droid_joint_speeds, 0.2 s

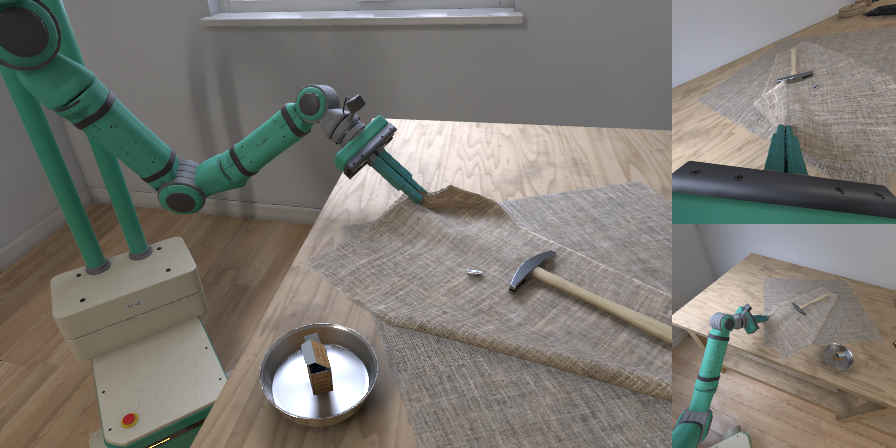R joints -104 24 43 109 -43 -72 -132, 445 574 54, 76 36 -54, 17 -91 -37, 2. Camera 1071 68 519, -74 38 -55, 49 87 -6

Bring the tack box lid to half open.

[0.08, -0.01, -0.17, -0.08, -0.09, -0.03, -0.48, 1.00]
